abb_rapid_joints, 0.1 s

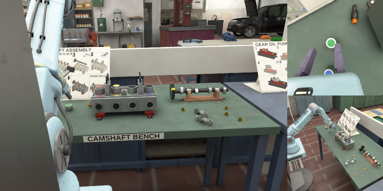R joints -3 48 21 97 -102 37 -80, 695 131 78, 60 -15 -79, -26 -97 -1, 47. Torso joints 503. Base. Camera -208 -170 395, 94 -4 -34, -5 -100 -2
MoveAbsJ [-3.0,48.3,21.3,97.1,-102.1,37.0,-79.7], vmax, fine, tool0;
g_MoveTo 46.5;
Set_torso [502.6];
Set_base [0.0,0.0,0.0];

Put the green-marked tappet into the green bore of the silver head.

MoveAbsJ [-3.0,48.9,21.1,96.6,-102.4,36.8,-79.4], vmax, fine, tool0;
Set_base [0.0,0.1,0.0];
